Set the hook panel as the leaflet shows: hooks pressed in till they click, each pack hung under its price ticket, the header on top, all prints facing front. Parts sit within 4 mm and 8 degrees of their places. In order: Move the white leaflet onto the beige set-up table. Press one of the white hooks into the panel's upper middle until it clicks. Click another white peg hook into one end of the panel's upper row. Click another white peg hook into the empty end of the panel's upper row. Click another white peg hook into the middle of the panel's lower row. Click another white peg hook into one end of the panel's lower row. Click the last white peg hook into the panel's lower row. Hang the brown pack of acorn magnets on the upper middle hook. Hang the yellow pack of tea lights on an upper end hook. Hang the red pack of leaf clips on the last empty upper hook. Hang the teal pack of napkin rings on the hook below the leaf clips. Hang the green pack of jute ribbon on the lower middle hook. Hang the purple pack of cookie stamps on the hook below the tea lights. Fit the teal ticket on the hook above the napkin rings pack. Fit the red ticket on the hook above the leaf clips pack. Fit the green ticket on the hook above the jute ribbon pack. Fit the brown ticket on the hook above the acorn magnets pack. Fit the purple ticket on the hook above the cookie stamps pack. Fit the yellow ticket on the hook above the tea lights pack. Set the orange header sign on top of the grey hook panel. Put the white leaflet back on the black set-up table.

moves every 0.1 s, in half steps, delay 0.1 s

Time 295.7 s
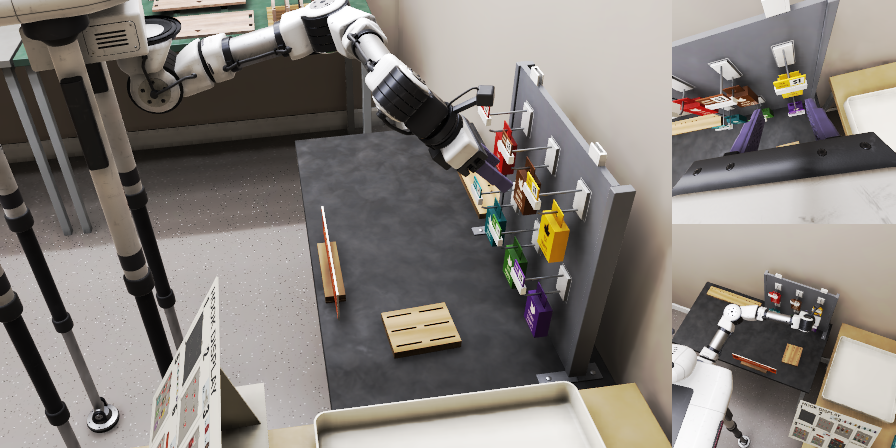C539 R557663480571570508512499401058e492628565

R406540542
R413538540501498503500
R421534535
R441526525
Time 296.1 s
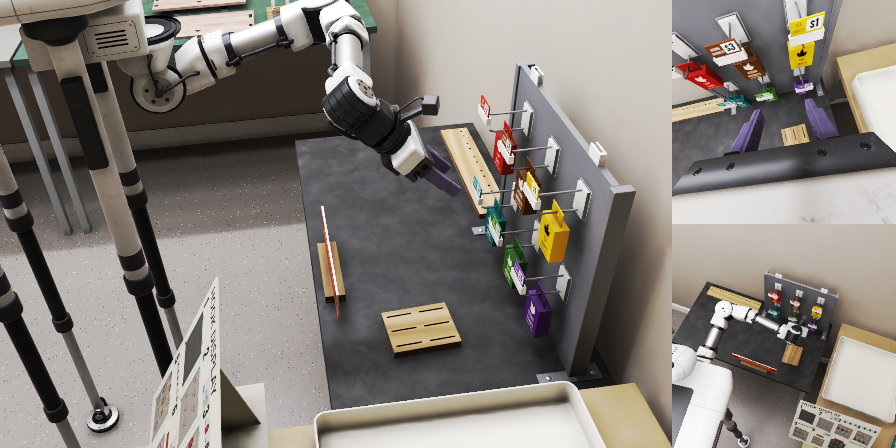C539 R539670488571570508512499401058e492630575

R463518515
R485510508
R495504503
hold
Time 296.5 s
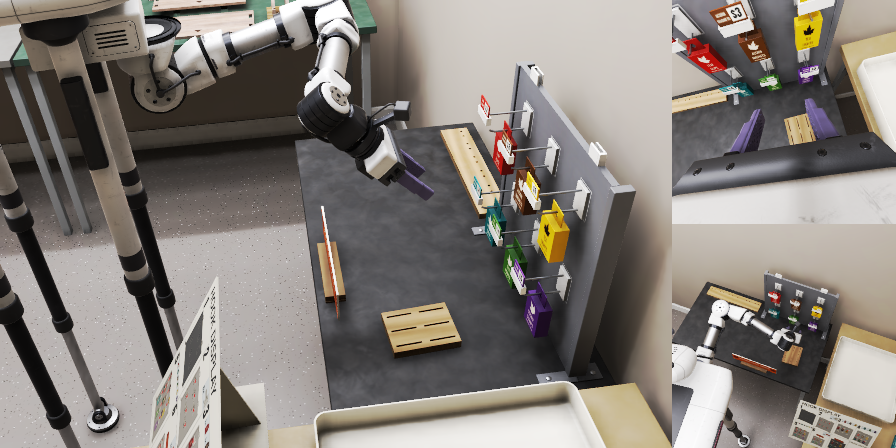C539 R532673491571570509512500401058e491630576

hold
B501498500
B504493500
B509485500
B513476500
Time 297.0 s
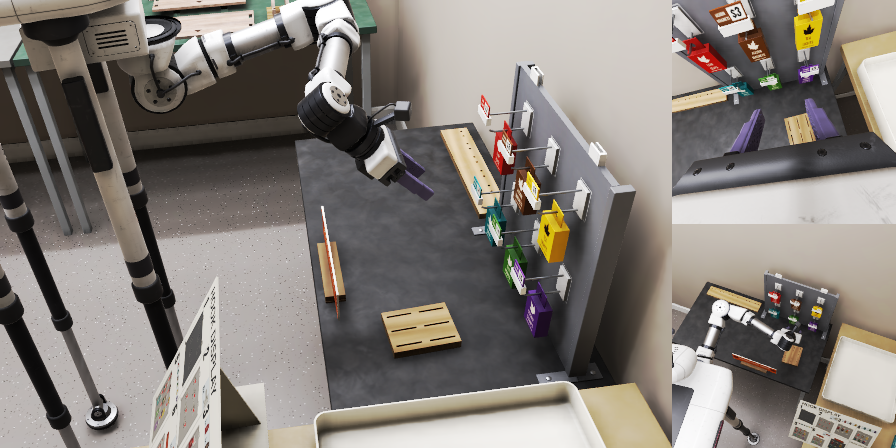C539 R533673490571570509512500401058e494630574

B517469500
R501502498 B519463500
B521460500
B522459500
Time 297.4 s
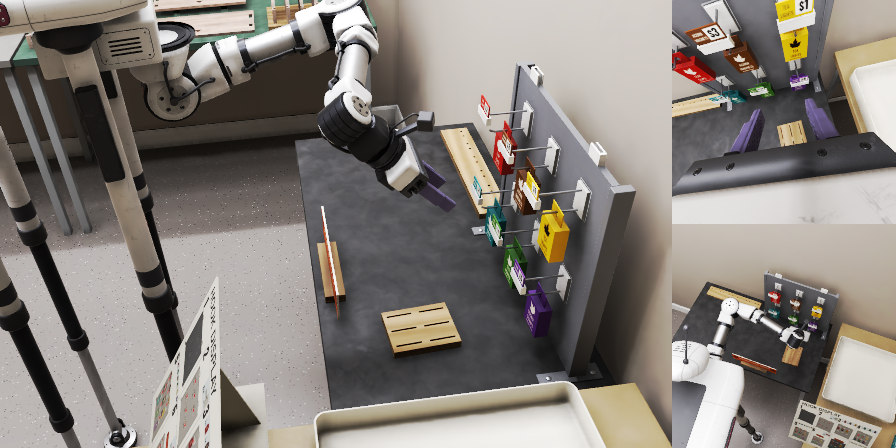C539 R543673479570570509512500401058e504630563

B522460500
B520463499
B518467499
B515473500
